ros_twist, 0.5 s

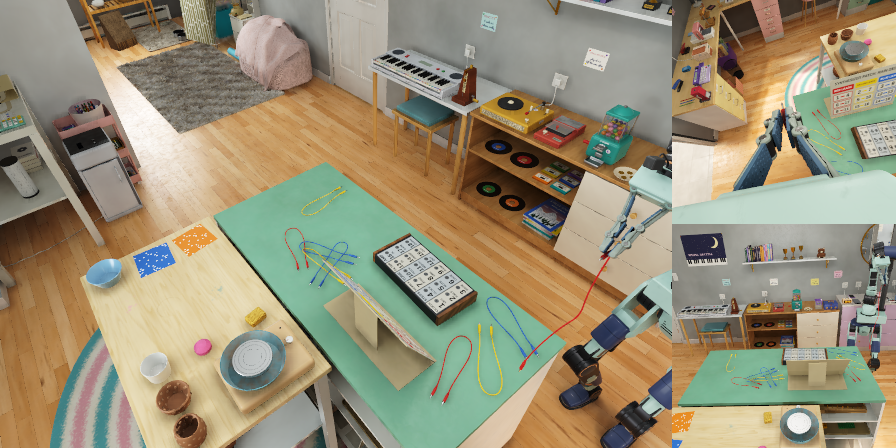R 597 -16 654, 69 15 -71, 21 -98 0, 8. Base. Camera 1335 345 1342, -25 -68 -68, -92 39 -6

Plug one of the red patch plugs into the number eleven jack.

twist: {linear: {x: 0.000, y: 0.000, z: 0.000}, angular: {x: 0.00, y: 0.00, z: 0.00}}
gripper: {position: 0.000}
cmd_vel: {linear: {x: -0.021, y: -0.037}, angular: {z: 0.047}}
